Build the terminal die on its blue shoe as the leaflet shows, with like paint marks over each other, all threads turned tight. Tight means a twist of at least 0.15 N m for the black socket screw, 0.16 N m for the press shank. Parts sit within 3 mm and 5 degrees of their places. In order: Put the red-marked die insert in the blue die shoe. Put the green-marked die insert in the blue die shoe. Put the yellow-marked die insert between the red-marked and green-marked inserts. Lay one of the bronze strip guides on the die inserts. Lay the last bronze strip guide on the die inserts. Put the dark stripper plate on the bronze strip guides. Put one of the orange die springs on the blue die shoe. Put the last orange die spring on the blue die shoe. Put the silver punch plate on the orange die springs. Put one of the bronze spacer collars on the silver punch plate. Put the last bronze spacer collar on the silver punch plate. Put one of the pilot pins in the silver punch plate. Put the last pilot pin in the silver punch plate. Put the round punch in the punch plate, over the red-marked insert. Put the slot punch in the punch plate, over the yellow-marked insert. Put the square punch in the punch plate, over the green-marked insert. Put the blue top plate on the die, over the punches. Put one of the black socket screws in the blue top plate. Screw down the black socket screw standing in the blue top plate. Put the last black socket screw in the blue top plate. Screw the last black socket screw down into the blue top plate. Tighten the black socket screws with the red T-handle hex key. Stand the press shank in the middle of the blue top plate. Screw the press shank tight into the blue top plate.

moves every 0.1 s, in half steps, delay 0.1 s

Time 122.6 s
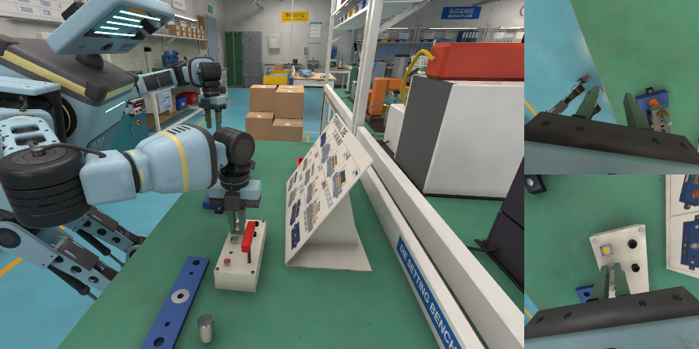C525 R483601383500600500599500489011e422544336 L447574519500600500580500440045e404527583

R500462500
R498458500
R498454502
R499452506
R490454525
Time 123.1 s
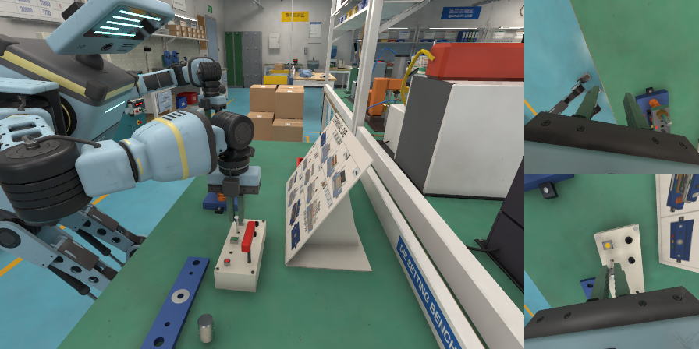C525 R482590383500600500599500489011e423541336 L447574519500600500580500440045e404527583

R483458550
R482462576
R486464596e543482544
R493466605
R499470607
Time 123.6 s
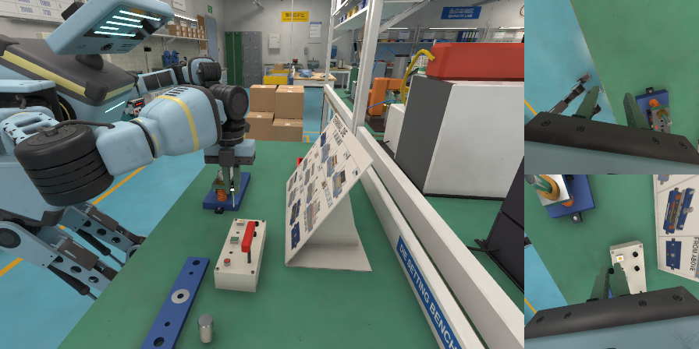C525 R479579402500600500599500489011e432537346 L447574519500600500580500440045e404527583

R499474609500502500500
R495482607
R487490608
R479498607
R472504599e527494568
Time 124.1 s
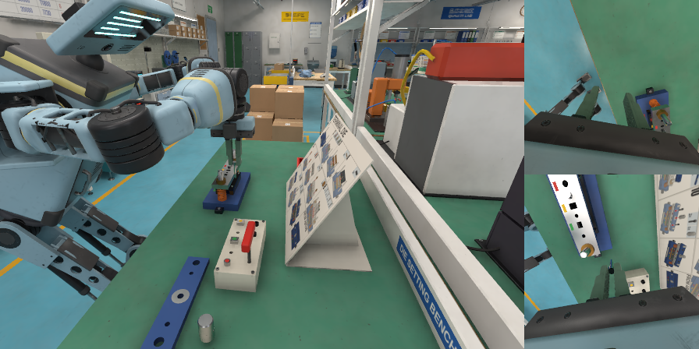C525 R478574428500600499599500488011e442535362 L448574519500600500580500440045e404527583

R469512588e520496558
R469518571
R473522551
R483520532
R491516515
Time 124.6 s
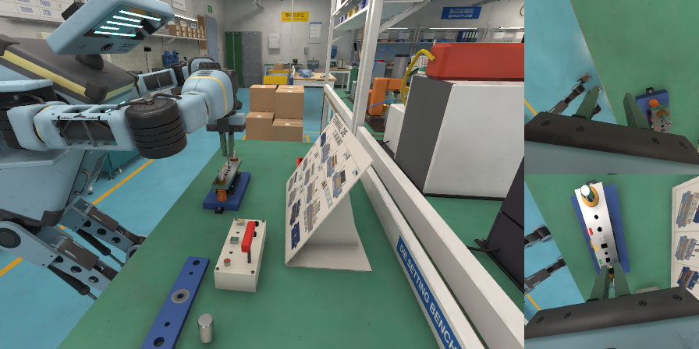C525 R470578451501600499599499488011e448535379 L447574519500600500580500440045e404527583

hold
hold
R500500500
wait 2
R500502500
R498504498
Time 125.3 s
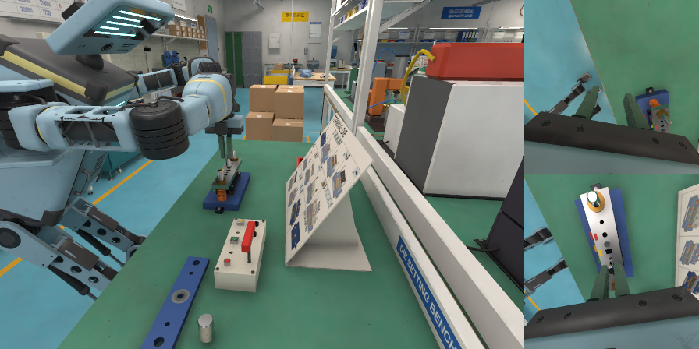C525 R469580452501600500599499488011e448536379 L447574519500600500580500440045e404527583

R498508496
R498510496
R498512500
R500512500
R500510500
